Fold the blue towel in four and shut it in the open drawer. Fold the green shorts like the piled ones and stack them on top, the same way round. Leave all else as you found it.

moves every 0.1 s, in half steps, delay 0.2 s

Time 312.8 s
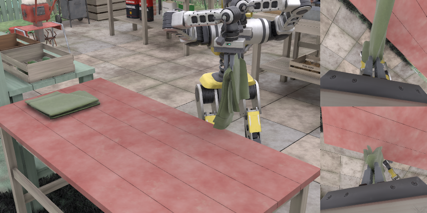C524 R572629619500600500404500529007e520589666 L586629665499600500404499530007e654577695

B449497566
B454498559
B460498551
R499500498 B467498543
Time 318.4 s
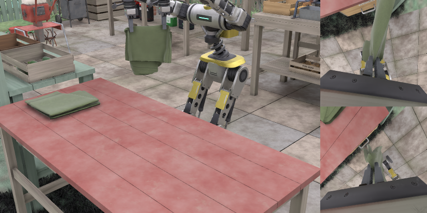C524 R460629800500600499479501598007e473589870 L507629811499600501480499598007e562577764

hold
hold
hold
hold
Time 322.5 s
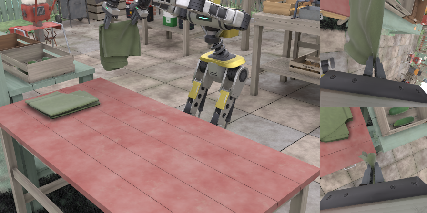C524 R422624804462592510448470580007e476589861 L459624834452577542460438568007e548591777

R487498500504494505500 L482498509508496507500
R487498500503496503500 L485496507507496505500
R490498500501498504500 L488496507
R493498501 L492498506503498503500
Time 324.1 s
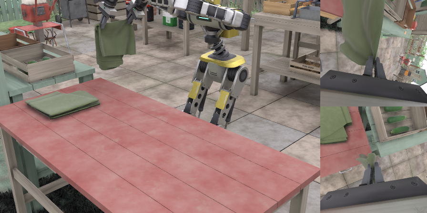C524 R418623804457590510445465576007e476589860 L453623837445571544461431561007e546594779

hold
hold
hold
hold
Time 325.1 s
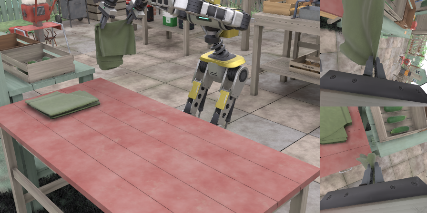C524 R418623804457590510445465576007e476589860 L453623837445571544461431561006e546594779

Re509482498
Re510482497
hold
R499498498
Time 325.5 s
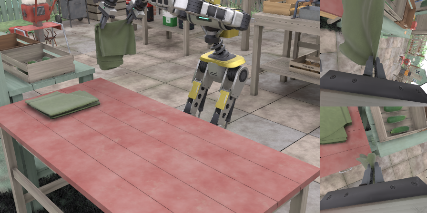C524 R418623804457590511445465576007e478586859 L453623837445571544461431561006e546594779

hold
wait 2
B505500500
B514500500
L499500498 B526500500
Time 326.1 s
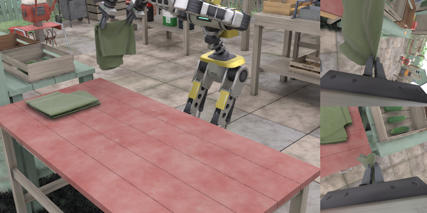C524 R418623804457590511445465576007e478585859 L453623837445571544461431561007e546594779

B538500499
B548500499
B555500499
B560500499
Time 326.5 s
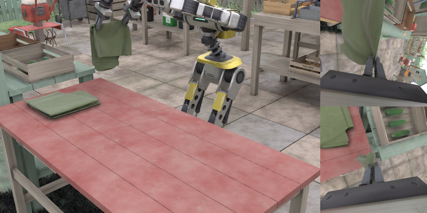C524 R408622796457590511445465576007e466585849 L443623828445571544461431562007e534594769

B563500499
B564500499
B562500499
B559500499
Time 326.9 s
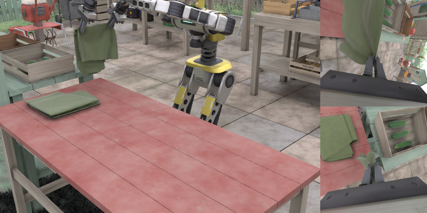C524 R387623779457590511446465576007e445585831 L422623811445571545461431562007e513594751

B553500499
B545500499
B536500499
B526500500
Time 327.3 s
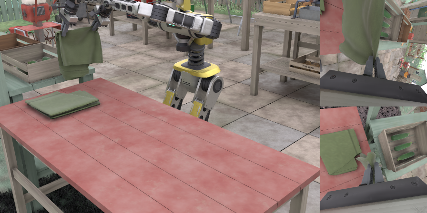C524 R368623762458590511446465576007e427585816 L403623794446571545461431562007e495594735

B514500500
hold
hold
B501500500
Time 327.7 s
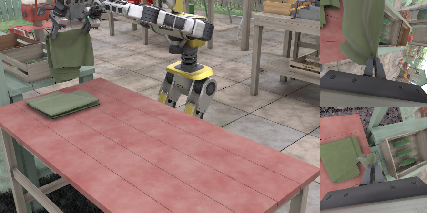C524 R360623756458590511446465577007e422585811 L396623788446571545461431562007e489594730

B503500500
B505500500
B506500500
B506500500
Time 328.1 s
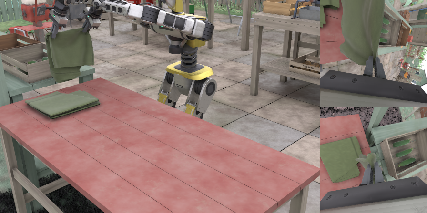C524 R360623756457590511446465577007e421585810 L395623788446571545462431562007e488594730

B507500500
B508500500
B508500500
B508500500
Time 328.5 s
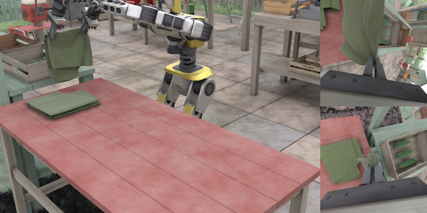C524 R358623754457590511446465577007e419585808 L393623786446571545462431562007e486594728

B509500499
B510500499
B510500500
B510500500
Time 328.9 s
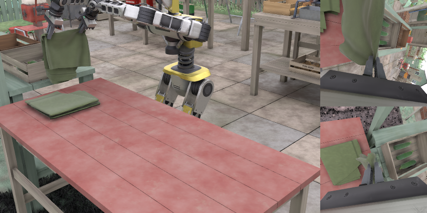C524 R355623752457590511446465577007e416585806 L390623784446571545462431562007e483594725

B511500500
B511500500
B510500500
B510500500
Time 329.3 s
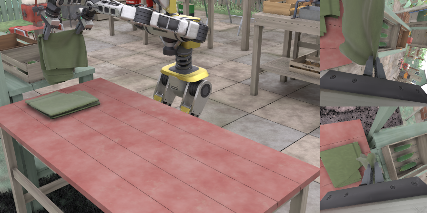C524 R351623749457590511446465577007e412585803 L387623781446571545462431562007e479594722

B510500500
B510500500
B509500500
B509500499
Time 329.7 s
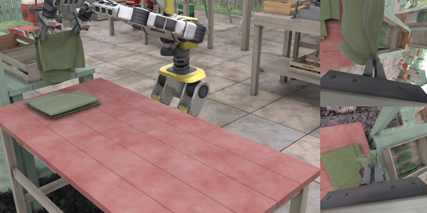C524 R348623746457590511446465577007e409585800 L383623778446571545462431562007e476594719

B508500499
B507500500
B507500500
B506500500
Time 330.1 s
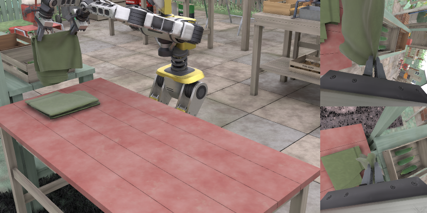C524 R345623744457590511446465577007e406585798 L380623776446571545462431562007e473594717

B505500500
B504500500
B503500500
hold
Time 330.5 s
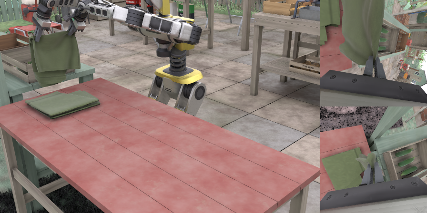C524 R343623742457590511446465577007e404585796 L379623774446571545462431562007e471594715

B501500500
hold
hold
B501500500
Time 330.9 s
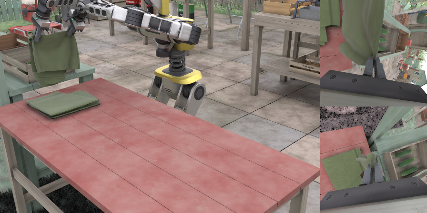C524 R343623742457590511446465577007e404585796 L378623774446571545462431562007e471594715

hold
B502500500
B503500500
B503500500
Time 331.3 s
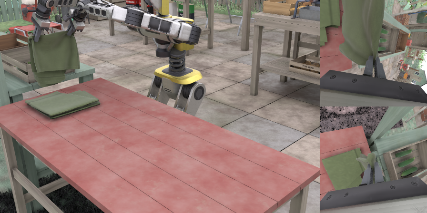C524 R342623742457590511446465577007e403585796 L378623774446571545462431562007e470594715

B503500500
B503500500
B504500500
B504500500
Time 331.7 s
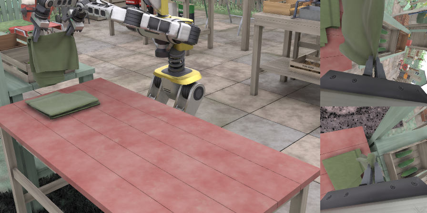C524 R341623741457590511446465577007e402585795 L377623773446571545462431562007e469594714

B505500500
B505500500
B505500500
B505500500
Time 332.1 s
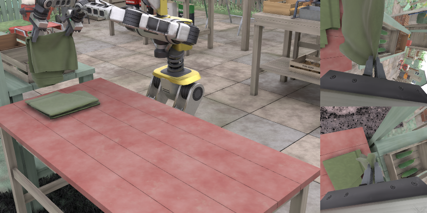C524 R340623739457590511446465577007e401585793 L375623771446571545462431562007e468594713

B505500500
L499500498 B496500500
B490500500
B490500500
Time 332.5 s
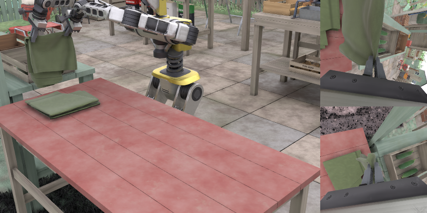C524 R339623739458590511446465577007e401585793 L375623771446571545462431562007e468594712

hold
hold
hold
hold
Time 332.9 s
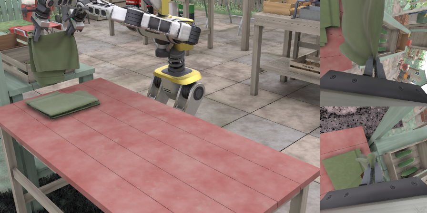C524 R342622741457590511446465577007e403585795 L377623773446571545462431562006e470594714

hold
hold
hold
hold
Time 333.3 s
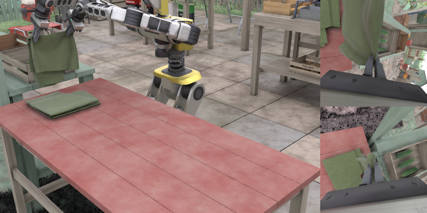C524 R341623741457590511446465577007e403585795 L377623773446571545462431562006e470594714

hold
hold
hold
hold
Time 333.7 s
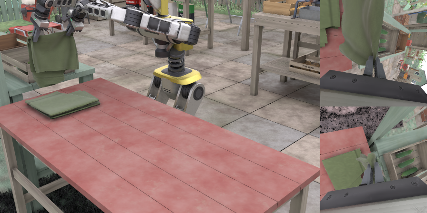C524 R341623741457590511446465577007e403585795 L377623773446571545462431562006e470594714

hold
hold
hold
B498500500
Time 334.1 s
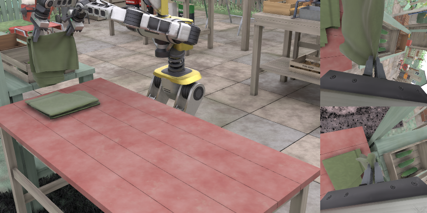C524 R341623741457590511446465577007e403585795 L377623773446571545462431562006e470594714

B496500500
B495500500
B495500500
B501500500
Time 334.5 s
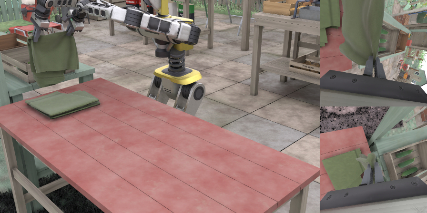C524 R342623742457590511446465577007e404585796 L378623773446571545462431562006e471594715

hold
hold
hold
hold
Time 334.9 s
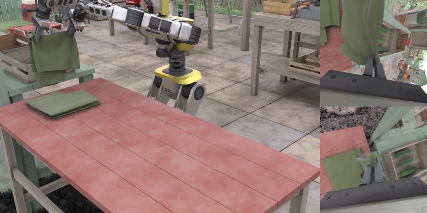C524 R342623741458590511446465577007e403585796 L377623773446571545462431562007e470594715

hold
hold
hold
hold
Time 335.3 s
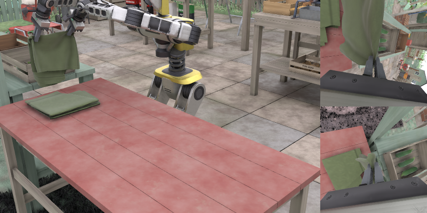C524 R342623742457590511446465577007e404585796 L378623773446571545462431562006e470594715

hold
hold
hold
hold
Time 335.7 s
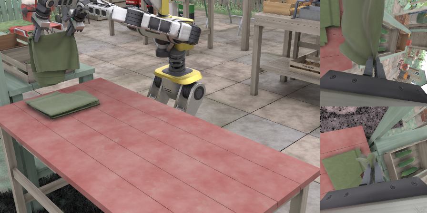C524 R342623742457590511446465577007e404585796 L378623773446571545462431562006e470594715

hold
hold
hold
hold
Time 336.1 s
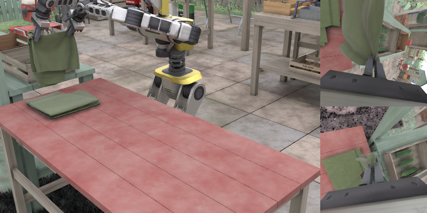C524 R342623742457590511446465577007e404585796 L378623773446571545462431562006e470594715

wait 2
R495502497498500501500 L495500497500500503500
R488504492497500503500 L492502493497500505500
R486506489495498504500 L490504490497502505500
R486508489494498502500 L488504492498502507500
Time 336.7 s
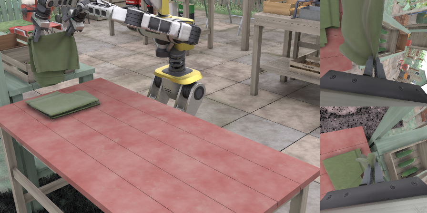C524 R341623741457590510447466577007e403586795 L377623773444570544463431563007e470594715

R486508489494500502500 L488506492496500508500
R484510487494500502500 L488508492496500508500
R486512486494498502500 L490508490496502508500
R487512487495498504500 L490510490496502508500
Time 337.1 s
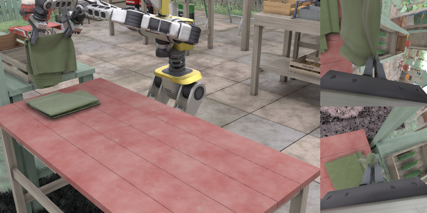C524 R338625738456590506447468578007e403588793 L374625770441568543467431565007e470596714

R488512489495498504500 L491512495496502508500
R490514490 L492514493496502508500
R491516492497500503500 L492516493
R492518491 L495516494500500503500
